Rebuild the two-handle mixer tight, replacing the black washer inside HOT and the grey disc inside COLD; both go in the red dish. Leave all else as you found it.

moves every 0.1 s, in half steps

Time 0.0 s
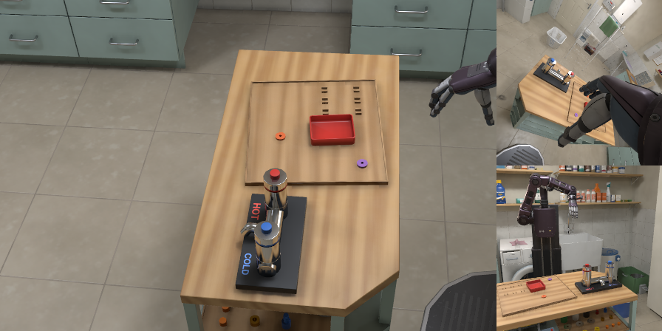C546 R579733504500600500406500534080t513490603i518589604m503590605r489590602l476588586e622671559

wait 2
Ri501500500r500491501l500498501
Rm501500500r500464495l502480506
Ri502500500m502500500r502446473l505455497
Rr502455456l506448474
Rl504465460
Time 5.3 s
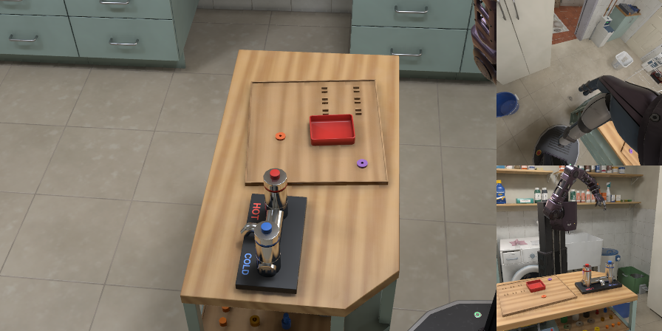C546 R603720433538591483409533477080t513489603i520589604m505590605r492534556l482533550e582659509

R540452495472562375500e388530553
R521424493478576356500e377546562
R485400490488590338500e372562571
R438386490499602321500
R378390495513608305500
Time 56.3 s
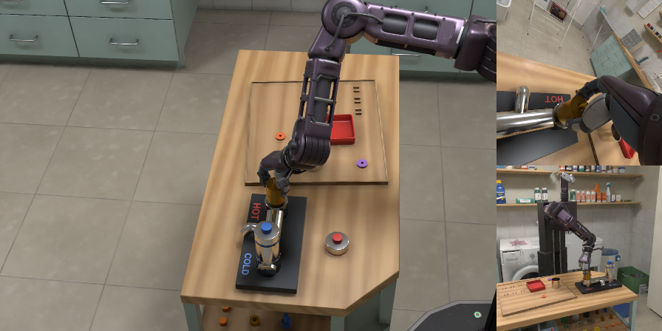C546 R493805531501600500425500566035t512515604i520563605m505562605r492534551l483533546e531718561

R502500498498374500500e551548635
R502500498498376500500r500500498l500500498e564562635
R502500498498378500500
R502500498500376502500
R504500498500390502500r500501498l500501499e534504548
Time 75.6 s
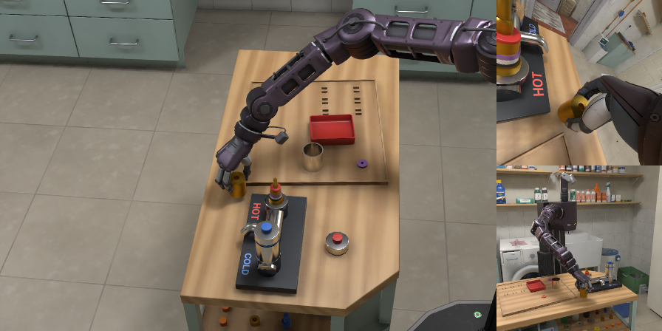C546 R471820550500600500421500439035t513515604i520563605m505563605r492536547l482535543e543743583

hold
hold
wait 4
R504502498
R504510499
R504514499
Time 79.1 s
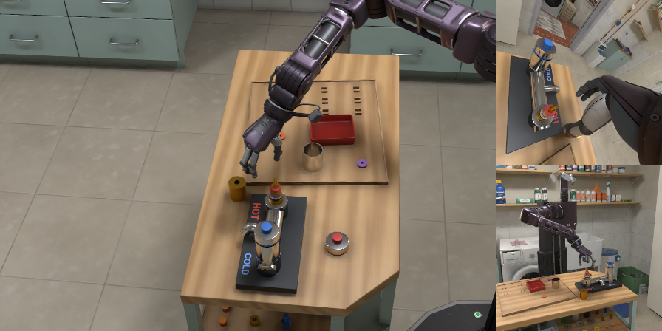C546 R489791535500600500421500439054t512506604i520573605m505573605r492534556l482533550e551726595

R540500467
R526500481
R513500490
hold
hold
R502498498
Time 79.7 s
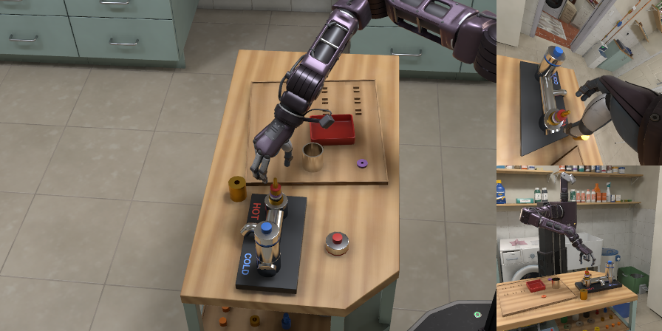C546 R493792531500600500421500439054t512506604i520573605m505573605r492534556l482533550e552726595

R502502498t500505500i500495500m500495500
R500516498
R500534498t500505500i500495500m500495500e491506493
R500546498t500501500i500499500m500499500e488510487
R502548498t500506500i499497500m500497500r500500499e488512487
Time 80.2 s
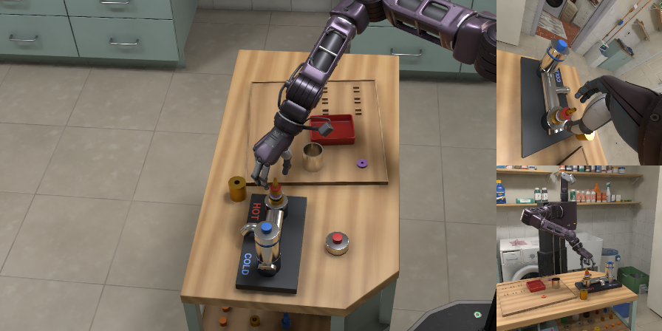C546 R493799531500600500421500439045t512510604i520568605m505568605r492534556l482533550e550727594

R502544498t500503500i500498500r499500500
R502534500t500506500i500496500m500496500r500500499
R502520500t500501500i500499500m500499500r500500501
Rt500499500
hold
hold
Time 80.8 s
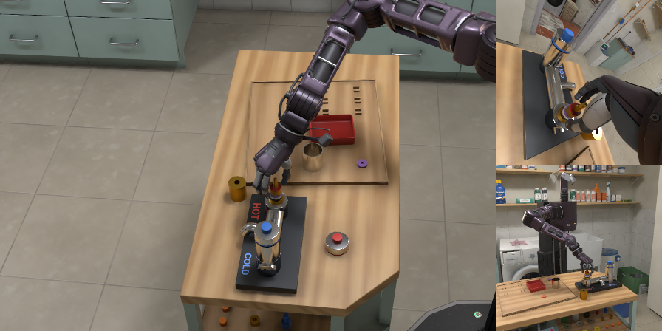C546 R493805531500600500421500439039t512513604i520565605m505565605r492534556l482533550e549729592

hold
Rt500505500i500495500m500495500r500500499
hold
Ri500495500m500495500
Rt500504500i500495500m500495500
Rt500504500i500495500m500495500
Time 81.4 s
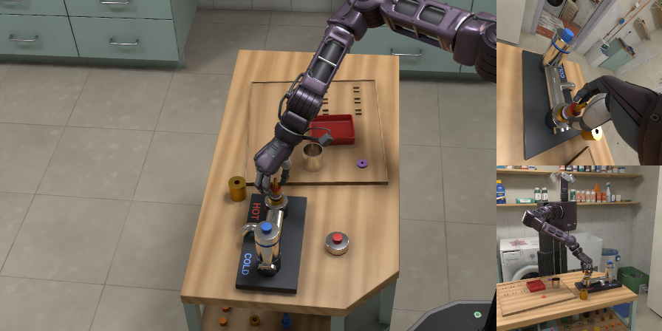C546 R493805531500600500421500439027t513519605i520559605m505559605r492534555l482533550e549729592

R502500498t500504500i500495500m500495500
Rt500504500i500495500m500495500
Rt500505500i500495500m500495500
Ri500495500m500495500
Rt500499500i500500499
Rt501505499i499497499m500498499
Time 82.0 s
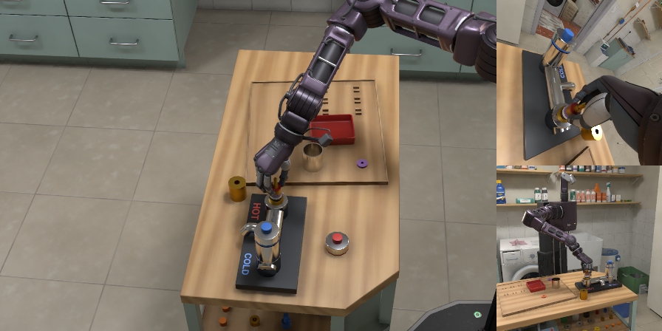C546 R493805531500600500421500439018t512522605i520553606m505552606r492534555l482533550e548729592

Rt501511497i499496498m500497497r500500498l500500499
Rt501515496i499494498m500496497l500500498
R502498498t501513496r500500497l501500498
R502492498i499493498m500495498l501500498
R502482498r500500498l501500498
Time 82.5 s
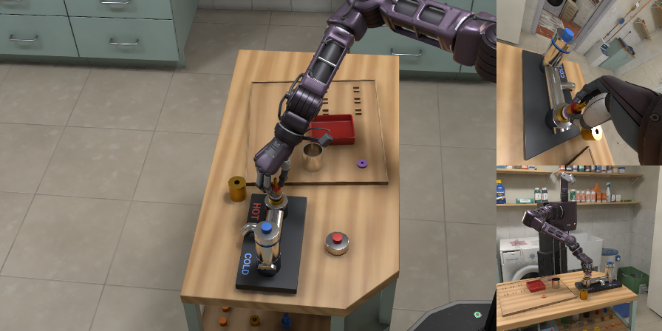C546 R493804531500600500421500439016t513524604i520553605m505552605r492534552l482533547e549729592

R502470502500506500500r500500498
R501464506500518500500
R502466518500528500500r500500498l500500498
R501476536500536500500
R501490556502544500500
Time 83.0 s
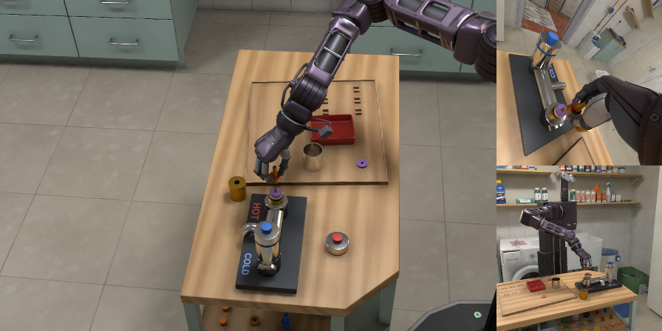C546 R493797535500600499412500453016t513524604i520553605m505552605r492533550l482533545e552728595

R501502574502554500500r500501498l500501498
R500516583500562500500
R501534585500568500500
R499554575500560500500
R500572564502544500500r499501499l500501500
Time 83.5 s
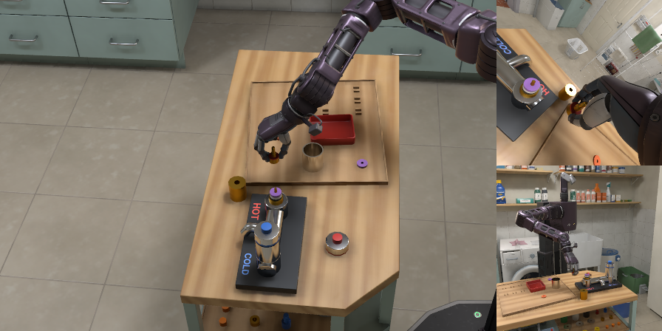C546 R493803555500600499400500502016t513524604i520553605m505552605r492534548l482534543e558731600

R501578552502526500500e491518491
R502574544e491516491
R500560534500504502500
R501544524
R502526514
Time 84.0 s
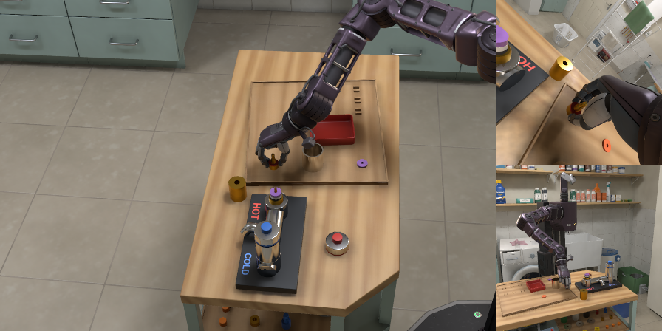C546 R493820565500600500401500514016t513524604i520553605m505552605r491535547l482535543e556735598

hold
hold
R502498498
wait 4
R500500498
hold
hold
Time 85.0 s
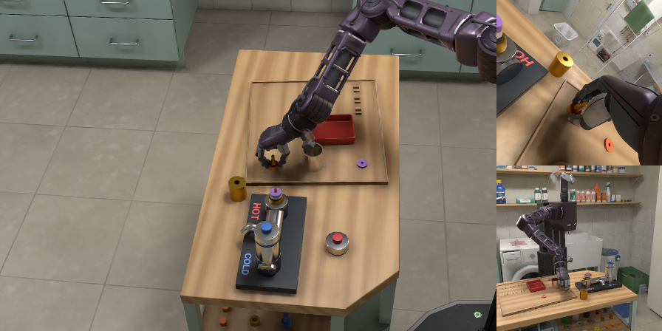C546 R493822566500600500401500514016t513524604i520553605m505552605r491535547l482535543e556736598

hold
R502506498
R502514498
R502518498
R502516500
hold
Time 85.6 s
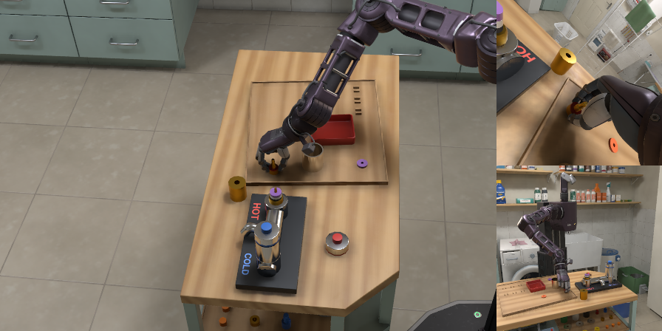C546 R493825566500600500401500514016t513524604i520553605m505552605r491535547l482535543e555737597

hold
R502498498
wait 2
Rt500506498i500496499m500498499
Rt499500500i500499500m500499500
Rt500498500i500502500m500502500
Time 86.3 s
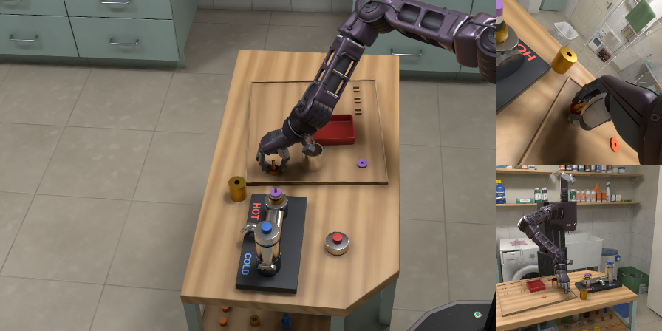C546 R493826566500600500401500514017t512523604i520554605m505552605r491535547l482535543e555737597

Rt500496500i500505500m500504500
Rt501492500i500510500m500511500r500500501l500500501
Rl500498504
Rt500496500r500499505l500499503
Rr500499504l501498505
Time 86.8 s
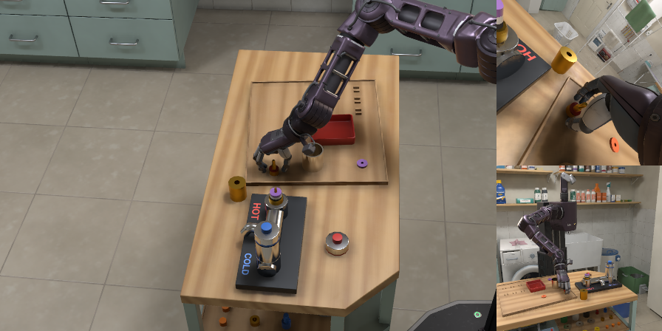C546 R493826566500600500401500514035t513515604i520563605m505563605r491535549l482534546e555737597

hold
Rr500500502
R502486498r500500502
R502464498l500500501
R502446498r500500502l500500501
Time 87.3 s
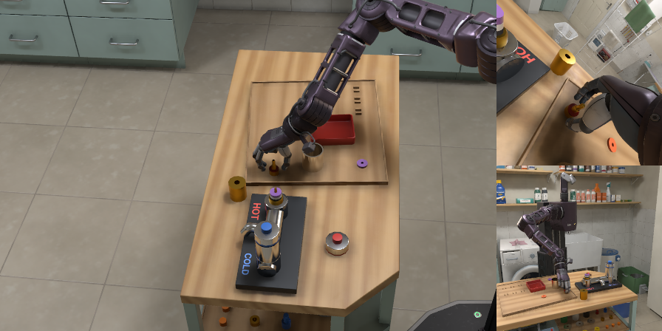C546 R493823566500600500401500514036t513515604i520564605m505564605r491534554l482533549e556736598

R500440500
R502452500
Rr500500501
hold
R500498498
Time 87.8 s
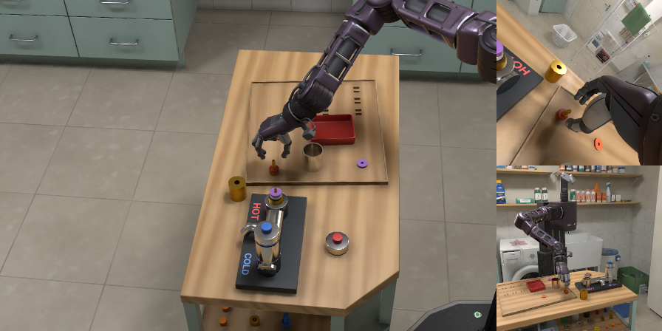C546 R493814566500600500401500514036t513515604i520564605m505564605r492534555l482533550e559733601

hold
hold
Rt500497501i499503501m500496499
Rt500490501i497512501m499483489
Rt500481501i495520500m499477476
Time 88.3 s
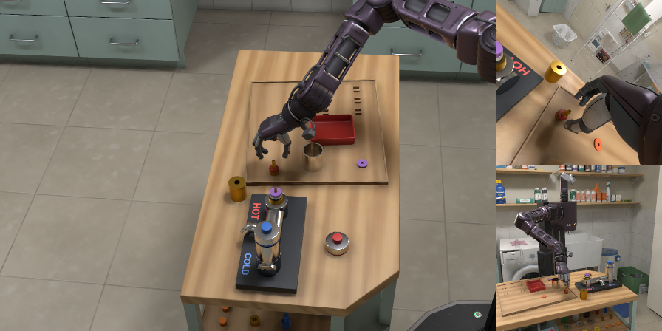C546 R493814566500600500401500514038t512512605i519568606m505558603r492534555l482533550e559733601

Rt500478499i495521498m500478463
Rt500483498i495514497
Ri498506498m501496482
Ri498502499m501498494
Rm501500496
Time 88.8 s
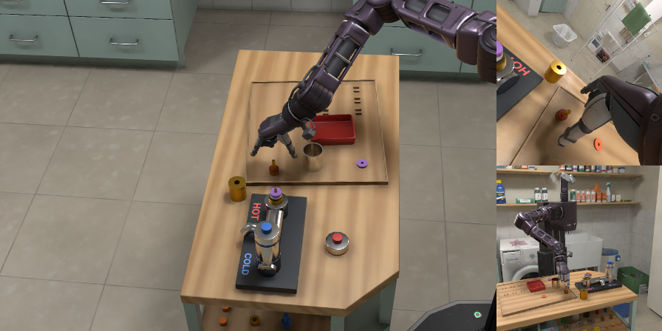C546 R493814566500600500401500514059t513490603i514587604m505536565r492534555l482533550e559733601

R501498496500498500500t500505501i499495501m500500498
R500486484500488500500t500510499i499489495
R502472466500474500500t500514494i500488492
R501456445500458500500t500514488i500491489
R503448427500448500500t500511488i501491489
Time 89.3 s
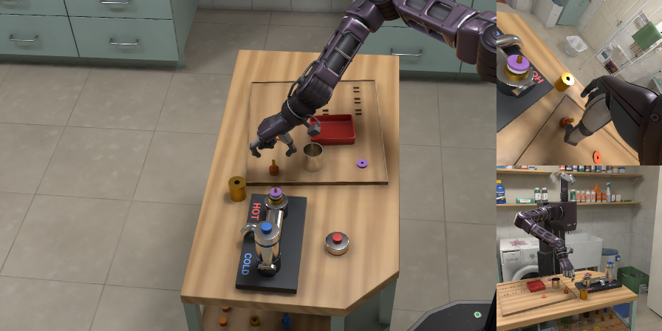C546 R493808559500600500400500493035t513506596i513573596m505536563r492534555l482533550e559732601

R503452409500440500500t500508494i500494496e480482486
R503464397500436500500t500502500i500497499m500500499r500500499e466482474
R501480397500438500500t500500499i500498498r501500500e459484467
R501492409500446500500t500502498r500500501
R502498433500460500500r500500501
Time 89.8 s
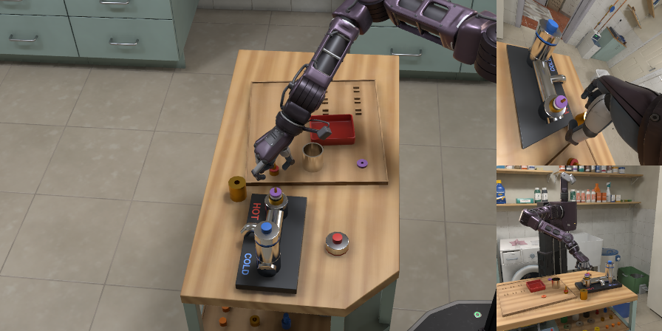C546 R493802536500600500415500447027t513511591i513566591m505536562r492534556l482533550e552728595

R502498453500472500500i500498500m500500501
R503498475500486500500i500499500
Rt500504499i500496499m500500499r500500499l500500499
Rt500501500i500499500m500501500l501500500
Rt501503499i501496499m500500499l500500499
Rt501499500i500501500m500500501l500500501
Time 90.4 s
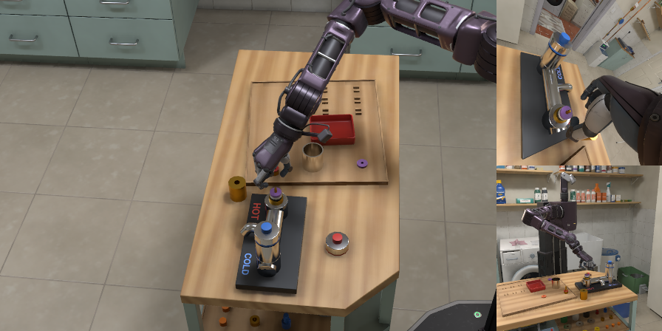C546 R493801531500600500421500439022t513515590i514562591m505537562r492534555l482533549e549728592

R502508500i500501500
R504520499
R504530499
R502534498
R502532498
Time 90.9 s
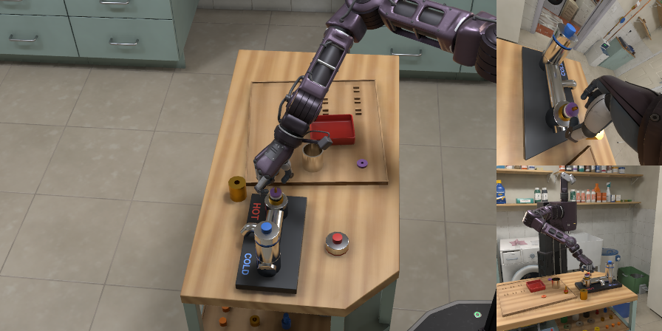C546 R493808532500600500420500439024t514514590i514564591m505537563r492534555l482533550e548730591

R502528498
R502518498
R502508500
hold
hold
Rt500505500i500495500
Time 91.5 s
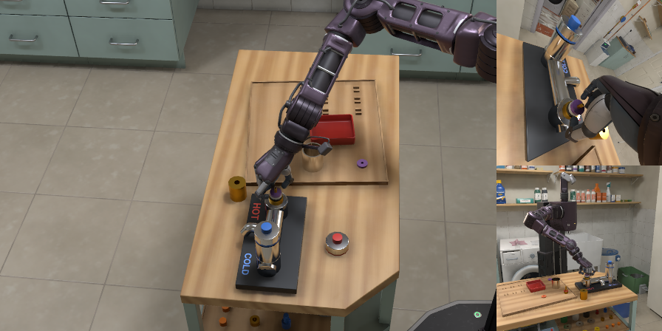C546 R493811532500600500420500439024t514514590i514564591m505537563r492534555l482533550e547732590

hold
Rt500504500
Rt500502500i500496500
Ri500496500
Rt500502500i500496500
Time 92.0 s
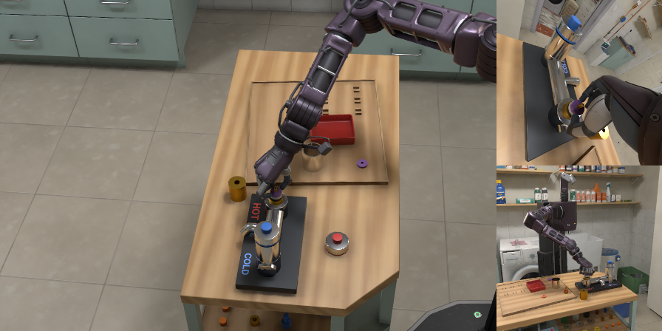C546 R493811532500600500420500439015t514519590i514557591m505537563r492534555l482533550e547732590

Rt501503500i501496500
Rt501504500i500501500
R502500498t500501500i500499500
Rt500502499i500497499m500500499l500500499
Rt500503499i501494498m500500497r500500497l501500498
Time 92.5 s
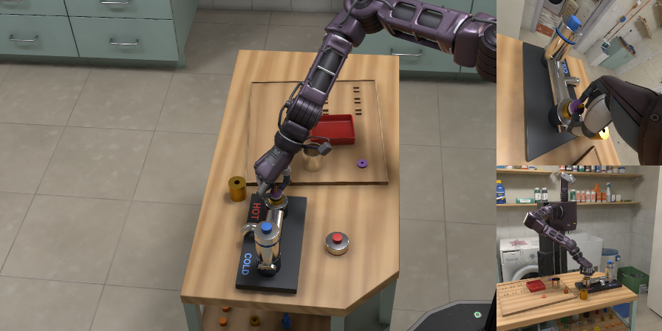C546 R493811532500600500420500439012t514521590i514556591m505536562r492534555l482533550e547732590

hold
R502494498t500505499i501494498m500500497l501500498
R502484498t500503499i500496499m500500497r500500498l501500498
R502474498t500502499i500497499r500500498l500500498
R504470498m500500498r500501498
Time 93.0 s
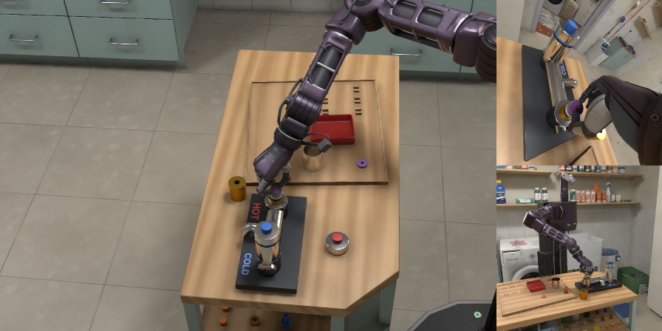C546 R493808532500600500420500439011t514522591i514555591m505537558r492534551l483533547e547731591

R508468499500498500500l500501499
R514464502
R529470508500496500500
R544480513
R561496518500496500500
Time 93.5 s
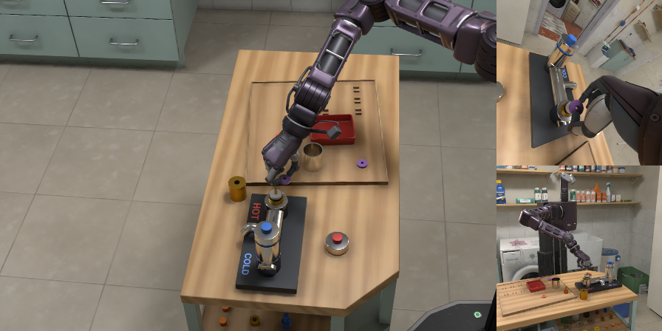C546 R499801533500600500422500437011t514522591i514555591m505537557r492535550l482534546e552729596

R575506523500494500500
R580522524500492500500
R576540525500492500500
R565560520500494498500
R554578515500496498500
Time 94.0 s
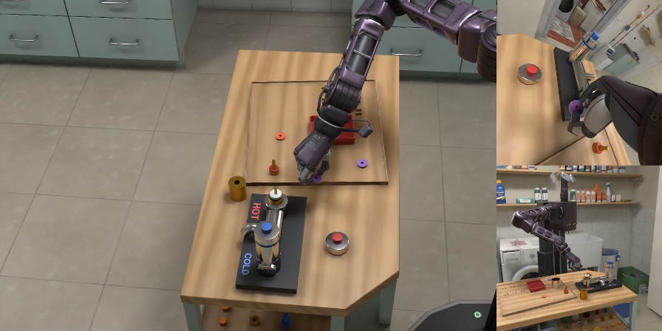C546 R517810539500600500426500433011t514522591i514555591m505537557r492535550l482534546e563731604

R544584511
R535578510
R527564507e489522489
R519548504
R508530499
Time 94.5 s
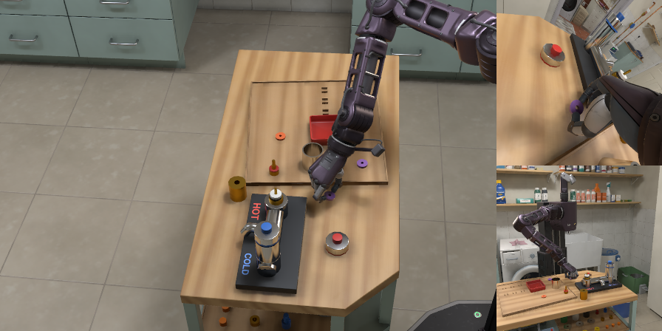C546 R524827542500600500426500433011t514522591i514555591m505537557r492535550l482534546e561737602

hold
hold
hold
R502508500
R502516500
R502520498
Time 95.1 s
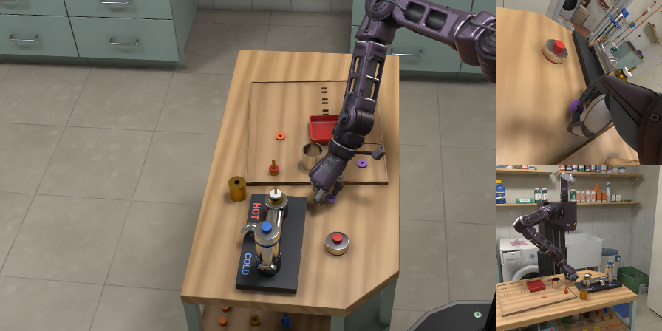C546 R524830542500600500426500433011t514522591i514555591m505537557r492535550l482534546e560739601

R500516498
R500510498
hold
hold
Ri500497499
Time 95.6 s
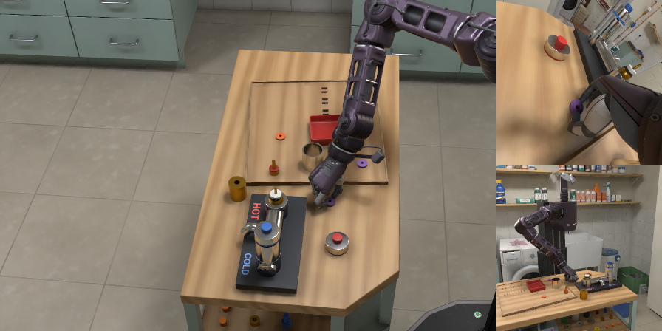C546 R524832542500600500426500433011t514522590i514556591m505537557r492535550l482534546e560740601

Rt500501500i500499500
Rt500499500i500501500
Rt500496500i500503500
Rt499494501i499505500
Rt499491501i499508500m500500503r500500502l500500501
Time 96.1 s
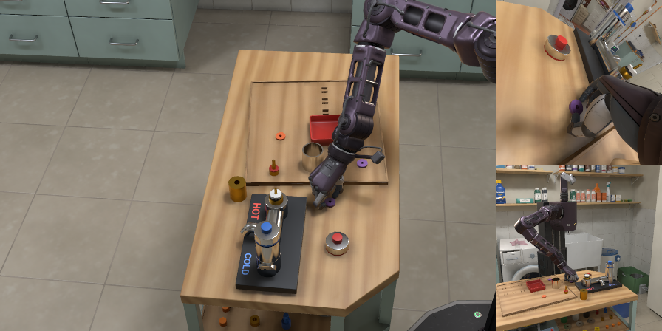C546 R524832542500600500426500433016t514519590i514558592m505537557r492535550l482534546e560740600

Rt499495500m500500504r500499503
Rm500500504r500498503
R502496498m500500503r500499503l500500501
R500482498l500500501
R498462498l500500501
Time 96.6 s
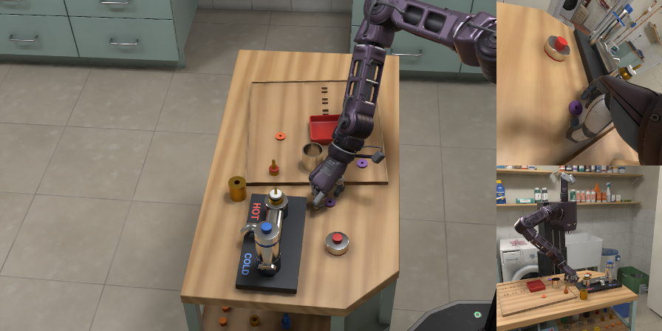C546 R524831541500600500426500433024t513514590i513565592m505536562r492533554l482534547e560740601

R490438497r500501501l500500501
R481422492l500500501
R472414487l500500501
R464412484
R453420482500502500500l500499501
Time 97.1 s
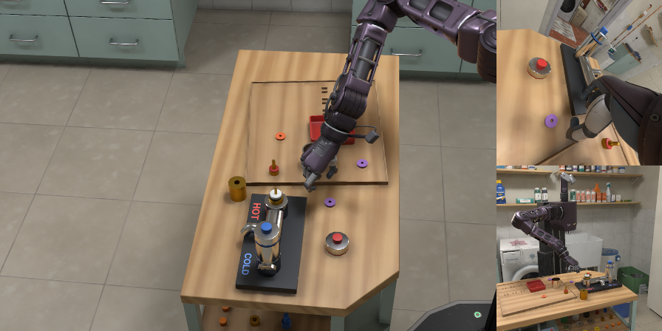C546 R518812540500600500426500433024t513514590i513565592m505536562r492534555l482534549e563732604

R445434479500506500500
R432454474500508500500
R424470471500508500500
R424488473500508500500
R432496474500506500500
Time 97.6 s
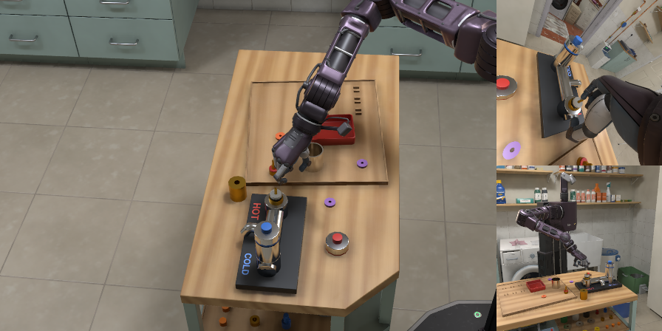C546 R501802534500600500422500437024t513514590i513565592m505536562r492534555l482533550e555729598

R447498481500504500500
R464498486500504502500
R481498492
hold
hold
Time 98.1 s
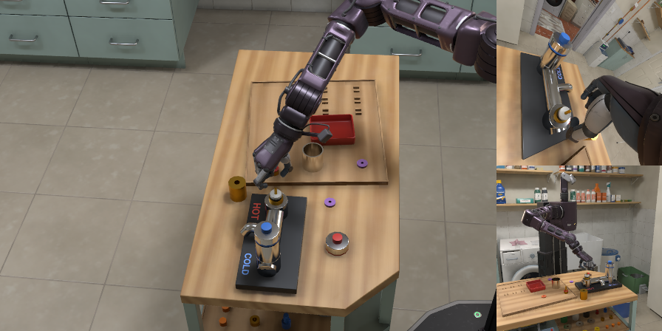C546 R493802531500600500420500439024t513514590i513565592m505536562r492534555l482533550e549729593

hold
hold
R502514498
R502530500
R502540500
R502538498
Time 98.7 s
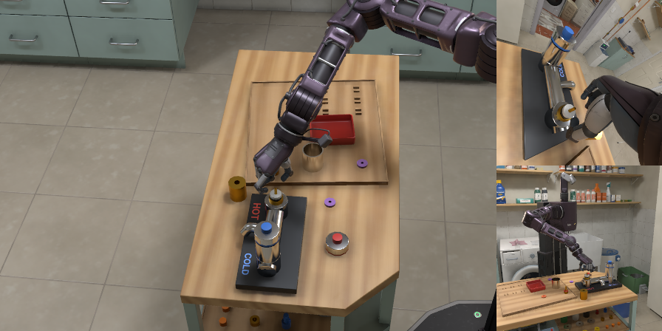C546 R493806532500600500420500439024t513514590i513565592m505536562r492534555l482533550e548731592

R502534498
R502528498
R502516500
hold
R504500498
